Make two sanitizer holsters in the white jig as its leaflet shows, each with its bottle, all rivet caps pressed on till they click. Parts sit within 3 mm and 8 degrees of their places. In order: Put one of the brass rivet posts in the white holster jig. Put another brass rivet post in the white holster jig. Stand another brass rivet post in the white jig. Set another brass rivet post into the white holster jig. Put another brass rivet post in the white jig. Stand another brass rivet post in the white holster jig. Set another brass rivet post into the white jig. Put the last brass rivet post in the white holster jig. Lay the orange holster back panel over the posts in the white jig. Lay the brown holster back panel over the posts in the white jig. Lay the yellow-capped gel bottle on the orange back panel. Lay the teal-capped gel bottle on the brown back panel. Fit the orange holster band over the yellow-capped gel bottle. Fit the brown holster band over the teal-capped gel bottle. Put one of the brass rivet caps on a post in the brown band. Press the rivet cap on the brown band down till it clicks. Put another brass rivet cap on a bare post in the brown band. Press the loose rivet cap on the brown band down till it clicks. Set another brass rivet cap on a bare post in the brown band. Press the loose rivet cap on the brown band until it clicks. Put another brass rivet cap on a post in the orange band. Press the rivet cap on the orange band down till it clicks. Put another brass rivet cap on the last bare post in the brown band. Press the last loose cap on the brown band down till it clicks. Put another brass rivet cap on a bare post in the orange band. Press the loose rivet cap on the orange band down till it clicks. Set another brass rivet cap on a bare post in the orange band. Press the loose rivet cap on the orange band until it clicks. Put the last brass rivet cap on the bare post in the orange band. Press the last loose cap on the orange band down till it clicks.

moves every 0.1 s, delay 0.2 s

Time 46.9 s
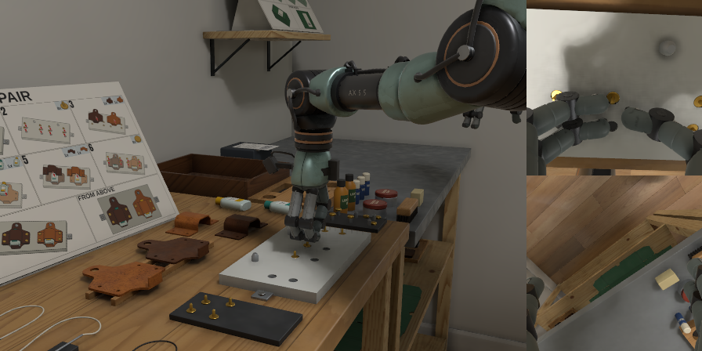C513 R625537548500600500413500451126t500425646i512574647m488574647e664495480 L519574461500600500546500589013t500516629i512486630m488487630e561503394

L521497522500534500500
L523500523500537500500
L522501523500535500500
L516504517500524500500
L509507509500512500500
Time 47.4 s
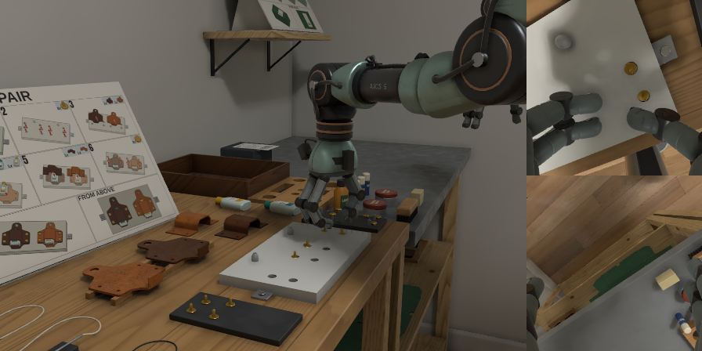C513 R625537548500600500413500451126t500425646i512574647m488574647e664495480 L530572473500600500586500551019t500519629i512482631m488482631e568503403

L504509503500505500500
L501510499
L499507498
L499504499
L498501499
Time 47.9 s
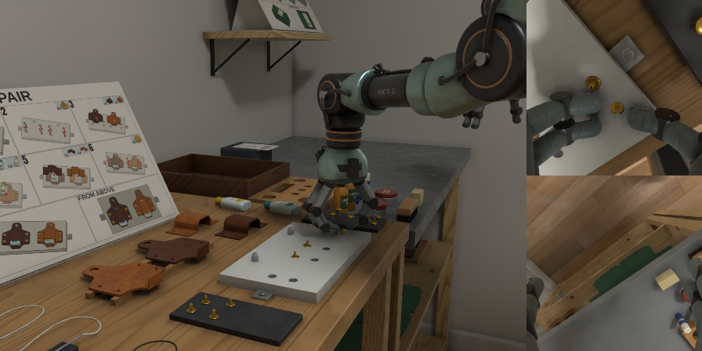C513 R625537548500600500413500451126t500425646i512574647m488574647e664495480 L533577476500600499594500535019t500519629i512482631m488482631e571502408

L497499498
L498499498
hold
L501498499
L502496500
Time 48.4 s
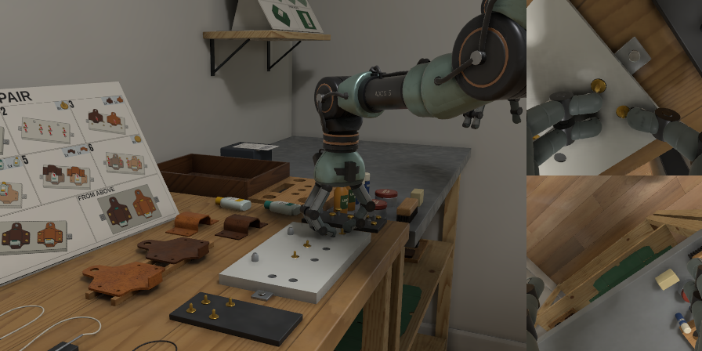C513 R625537548500600500413500451126t500425646i512574647m488574647e664495480 L532578476500600500594500535019t500519629i512482631m488482631e570502408

L502491500
L501486499
L501481499
L501479498
L501486499
